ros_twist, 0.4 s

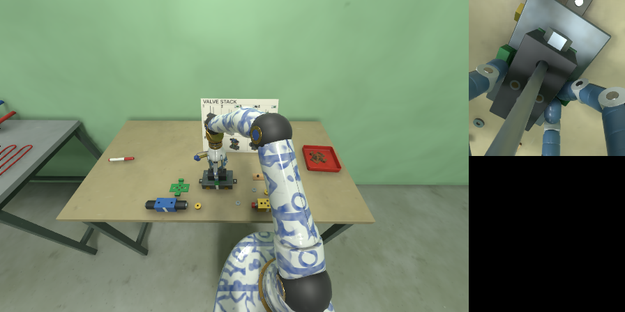R 516 234 71, -16 1 -99, 99 -1 -16, 40, tips 0 -50 146, 10 13 143, -10 13 143. Base. Head 0 48. Camera 19 151 732, 67 0 -74, 0 -100 0

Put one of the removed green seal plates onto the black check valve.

twist: {linear: {x: 0.000, y: 0.000, z: 0.000}, angular: {x: 0.00, y: 0.00, z: 0.00}}
gripper: {position: 0.098}
thumb: {thumb_x: 0.000, thumb_y: -0.022, thumb_z: 0.001}
index: {index_x: 0.061, index_y: 0.024, index_z: 0.005}
middle: {middle_x: -0.059, middle_y: 0.024, middle_z: 0.005}
cmd_vel: {linear: {x: 0.000, y: 0.000}, angular: {z: 0.000}}
head: {pan: 0.00, tilt: 0.00}
